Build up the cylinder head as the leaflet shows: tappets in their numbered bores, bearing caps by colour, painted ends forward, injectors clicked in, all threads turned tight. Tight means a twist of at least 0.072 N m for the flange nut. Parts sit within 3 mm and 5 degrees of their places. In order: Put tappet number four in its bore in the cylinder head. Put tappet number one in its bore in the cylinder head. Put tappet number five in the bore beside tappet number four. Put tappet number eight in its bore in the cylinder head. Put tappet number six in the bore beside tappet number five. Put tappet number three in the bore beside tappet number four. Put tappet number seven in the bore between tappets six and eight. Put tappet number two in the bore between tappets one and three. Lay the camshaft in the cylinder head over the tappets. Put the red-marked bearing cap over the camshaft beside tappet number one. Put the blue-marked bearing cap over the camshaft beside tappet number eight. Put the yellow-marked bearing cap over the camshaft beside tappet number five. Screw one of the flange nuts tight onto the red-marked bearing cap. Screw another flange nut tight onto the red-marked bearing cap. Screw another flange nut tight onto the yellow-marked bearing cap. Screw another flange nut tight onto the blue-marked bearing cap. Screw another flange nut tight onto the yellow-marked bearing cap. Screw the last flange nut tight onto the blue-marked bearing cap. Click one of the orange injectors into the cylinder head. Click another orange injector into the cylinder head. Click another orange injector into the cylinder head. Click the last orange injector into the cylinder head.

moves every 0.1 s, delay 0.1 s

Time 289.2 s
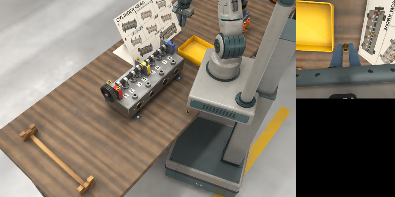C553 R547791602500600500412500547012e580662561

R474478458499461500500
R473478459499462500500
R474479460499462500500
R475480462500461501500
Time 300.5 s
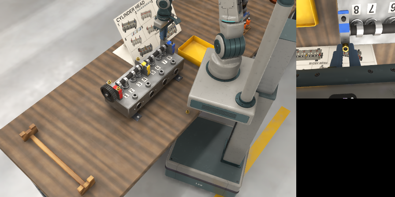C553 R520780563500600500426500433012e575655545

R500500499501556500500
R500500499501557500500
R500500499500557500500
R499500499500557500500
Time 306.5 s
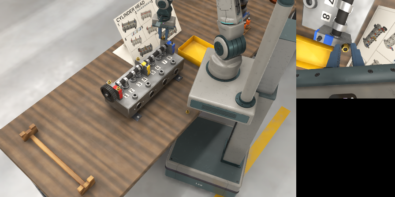C553 R520780563500600500401500515022e572654540

R500500500500443501500
R501500500500445500500
R500500500500453500500
R500500500499465500500
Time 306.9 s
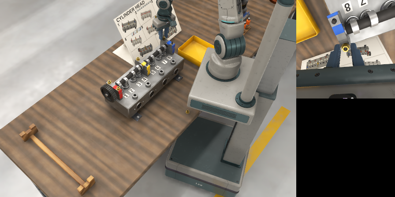C553 R521780563500600500421500438022e575655545

R500500500500480500500
R500500500500493500500
hold
R500500500500501500484
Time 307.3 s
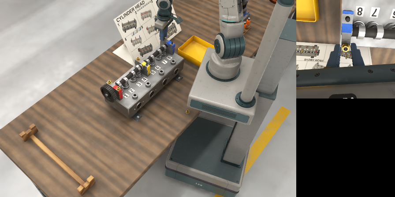C553 R521780563500600500447500415022e577656547

hold
hold
hold
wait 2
R500499500500512500500
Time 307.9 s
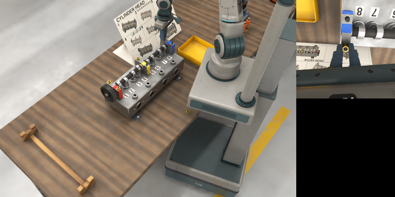C553 R521780563500600500446500416012e577656547

R500500500500527500500
R500500500500541500500
R500500500500551500500
R500500500501556500500
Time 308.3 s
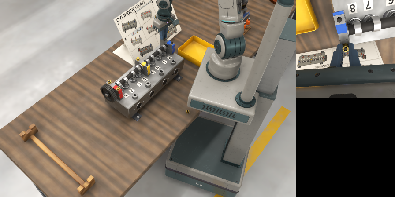C553 R521780563500600500421500439012e575655545

R500500500501557500500
R499500500500557500500
R499500500500557499500
R499500500500557499500
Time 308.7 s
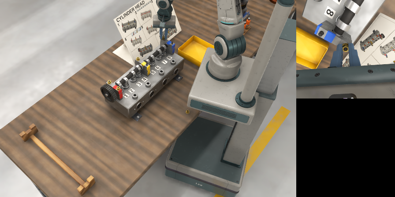C553 R521780563500600500404500527012e571654539

R499500500501557500500
R499500500501557500500
R499500500500557500500
R499500500500557500500
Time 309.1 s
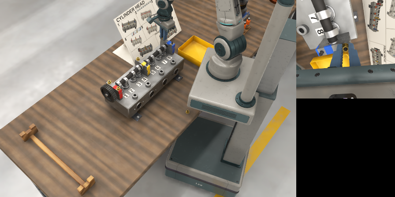C553 R521780563500600500446500584012e569653536

R499500500500557500500
R499500500501557500500
R499500500501557499500
R499500500500557500500
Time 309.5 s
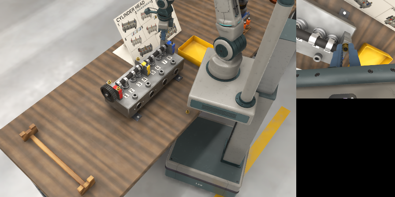C553 R521780563500600500526500597012e567653533

R499500500500557500500
R499500500501557500500
R500500500501557500500
R500500500501557500500
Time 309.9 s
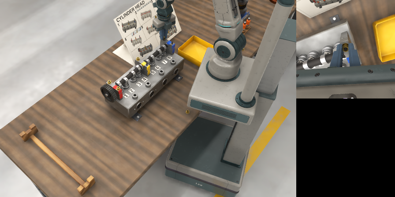C553 R521780563500600500589500546012e564653530

R500500500500558500500
R500500500500558500500
R500500500501557499500
R500500500501557499500
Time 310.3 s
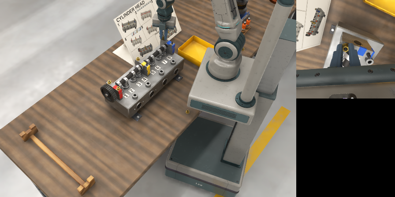C553 R520780563500600500589500455012e561653526

R500500500500557500500e497501495
R500500500500557500500
R500500500501557500500
R500500499501557499500
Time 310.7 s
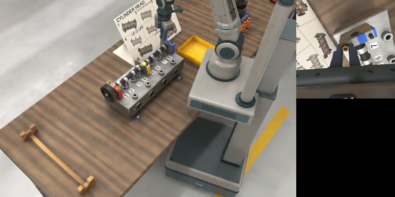C553 R520780564500600500537500407012e560653524

R500500499500555499500
R500500499500547500500
R500500499500535500510
R500500499500520500500
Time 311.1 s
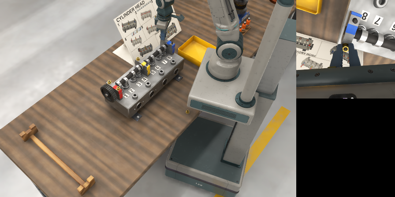C553 R520780564500600500456500410015e557654520

hold
hold
R500500501500497500500
R500500500500487500500
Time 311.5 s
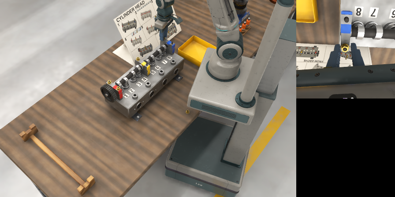C553 R520780563500600500446500416022e557654520

R500500500500474500500
R501499500500459500500
R501499501500449500500
R500500500499444500500
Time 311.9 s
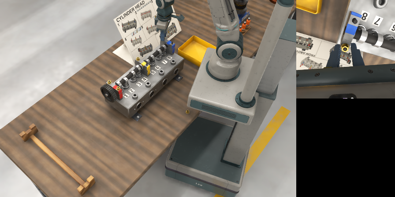C553 R521780563500600500488500401022e559654522

R499500500499443500500
R500500500499443501500
R500500500500443501500
R500500500500443500500
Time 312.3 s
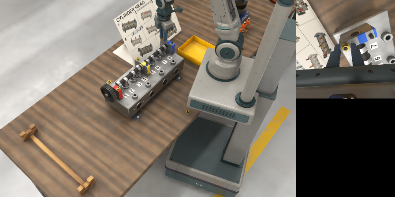C553 R520780563500600500557500418022e560653525

R500500501500443500500
R500500501499443500500
R500500500499443500500
R500500500499443500500
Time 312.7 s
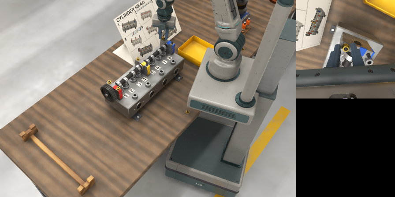C553 R520780564500600500600500497022e563653528

R500500500500443500500
R500500500500443500500e507499510
R500500500499442500500
R500500500499443500500
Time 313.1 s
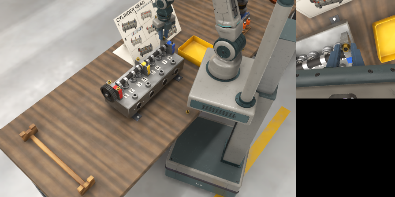C553 R520780563500600500577500564022e565653531

R500500500499443500500
R500500500500443500500
R500500500500443501500
R500500500499443500500
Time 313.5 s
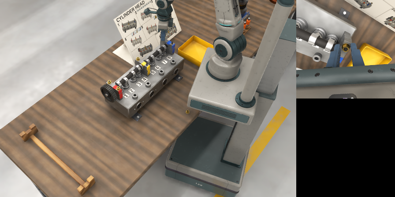C553 R520780564500600500494500600022e568653535

R500499500499443500500
R500500500499443500500
R500500500500443500500
R500500500500443500500
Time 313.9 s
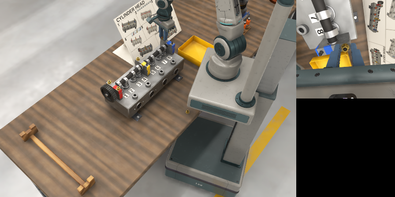C553 R520780563500600500422500562022e570654538

R500500500499443500500
R501500500499443500500
R500500500500443501500
R500500500500443501500
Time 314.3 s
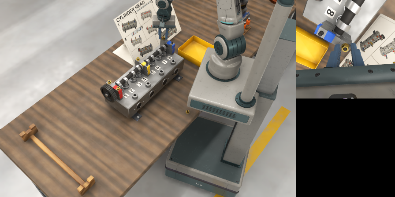C553 R520780563500600500401500484022e573654542

R500500500499444500500
R500500500499453500500
R500500500500465500500
R500500500500481500500
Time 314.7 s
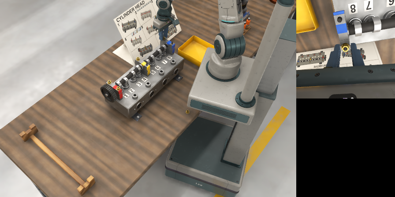C553 R520780563500600500433500426022e576655546

R500500500500493500500
hold
R500500500500500500484
hold
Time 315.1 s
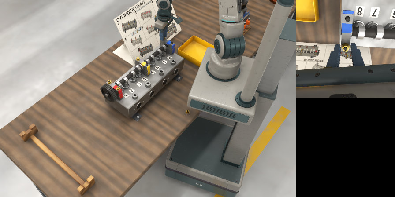C553 R520780563500600500447500415022e577656547

hold
hold
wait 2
R500500500500513500500
R500500500500527500500
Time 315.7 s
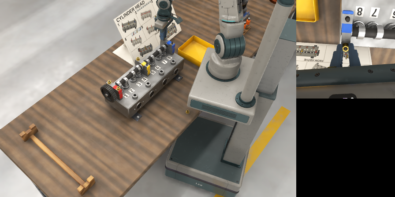C553 R520780563500600500441500419012e576655547

R500500500500540500500
R500500500501549500500
R500500500501554500500
R500500499500555500500
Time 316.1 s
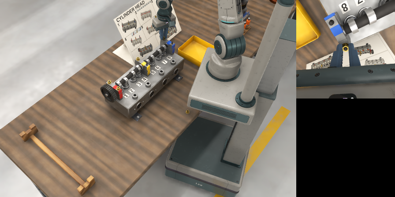C553 R521780564500600500404500473012e573654542

R500500499500555500500
R499500499501555500500
R499500499501555499500
R499500500500554500500
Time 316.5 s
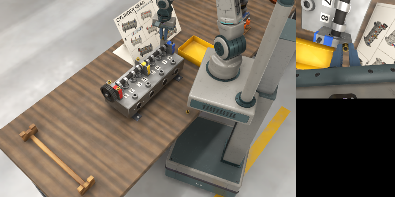C553 R521780564500600500414500551012e570653538

R499500500500554500500
R499500500500555500500
R499500500500555500500
R499500500501555500500
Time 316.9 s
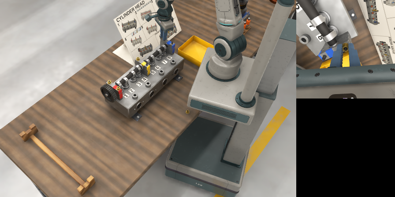C553 R521780563500600500476500597012e568653535

R499500500501555500500
R499500500500555500500
R499500500500555500500
R499500500501555500500
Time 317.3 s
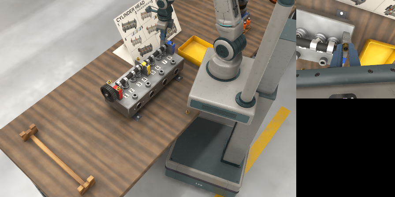C553 R521780563500600500553500585012e566653532

R499500500501555500500
R499500500500555500500
R499500500500555500500
R499500500501555500500
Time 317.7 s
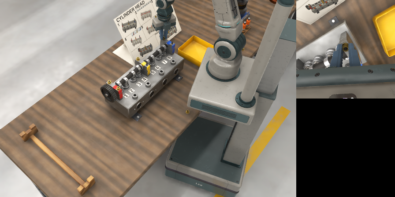C553 R521780563500600500595500531012e564653529

R500500500501555500500e497500496
R500500500500555500500
R500500500500555500500
R500500500500555499500
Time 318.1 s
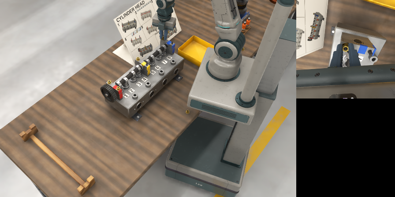C553 R520780563500600500588500453012e562653527

R500500500500555499500
R500500500501555499500
R500500500501555500500
R500500500501553500500
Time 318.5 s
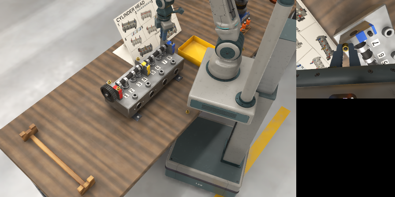C553 R520780564500600500527500404012e559653524

R500500499500549500500
R500500499500544500500
R500500499500537499500
R500500499500530499500
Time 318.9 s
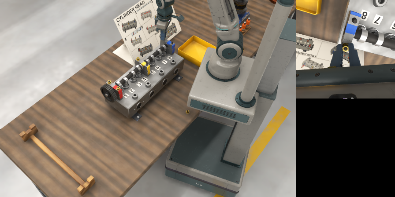C553 R520780564500600500460500408012e557654521

R500500499500524500500
R500500499500519500500
R500500499500513500500
R500500499500508500500e496502494
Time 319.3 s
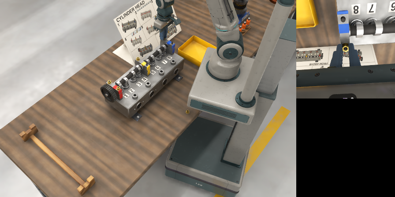C553 R520780564500600500433500426012e555654519

hold
R500500499500502500500
hold
hold
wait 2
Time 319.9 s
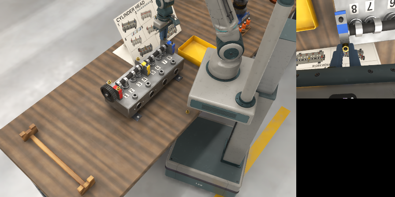C553 R520780564500600500430500428012e554655517

hold
R500500499500501500511
hold
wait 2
R500496501
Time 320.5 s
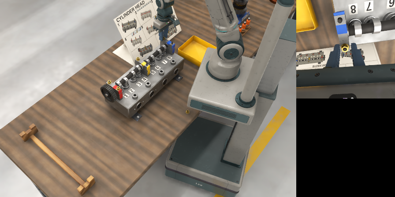C553 R520780563500600500430500429023e554655517

R500488500e506497493
R505484503500497500500e511495493
R513484507499493500500
R525491514499489500500
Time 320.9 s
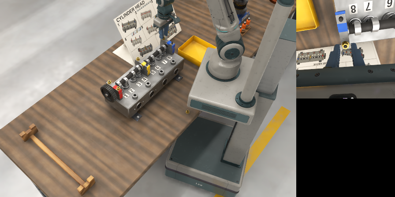C553 R522776564500600500432500427023e559653516

R538502522500487500500
R546511525500486500503
R549515526500486500500
R549517525500487500503
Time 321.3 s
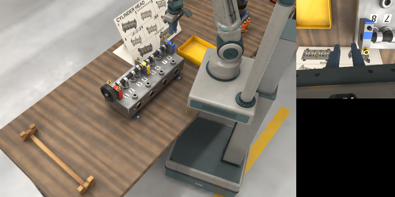C553 R536776572500600500444500417025e563652520

R549517523500488500500
R549518521500487500500
R550518520500487500500
R551519518500488500500
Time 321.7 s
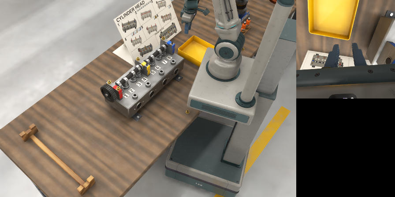C553 R559784582499600500463499407028e565654534

R551519516500488500500
R552519513500487500500
R552520510501487500500
R553520508501488500500
